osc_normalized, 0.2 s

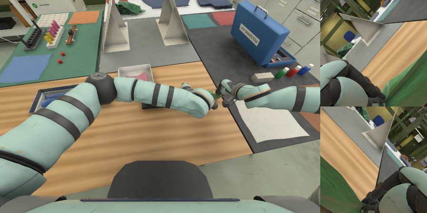R 492 -284 888, 24 3 -97, 96 13 24, 0, tips 13 31 105, 18 41 105, 5 40 105. L 463 -110 896, 23 4 -97, -96 -13 -23, 0, tips 12 -32 105, 17 -39 104, 5 -42 106. Base. Head 0 52. Camera 133 -2 1351, 52 0 -86, 0 -100 0

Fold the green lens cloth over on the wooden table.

[0.116, 0.020, 0.106, 0.006, 0.057, -0.001, 1.00, 0.000, 0.000, 0.000, 0.000, 0.000, 0.000, 0.000, 0.000, 0.000, 0.123, 0.015, 0.105, -0.009, 0.040, 0.001, 1.00, 0.000, 0.000, 0.000, 0.000, 0.000, 0.000, 0.000, 0.000, 0.000, 0.000, 0.000, 0.000, 0.000, 0.000]
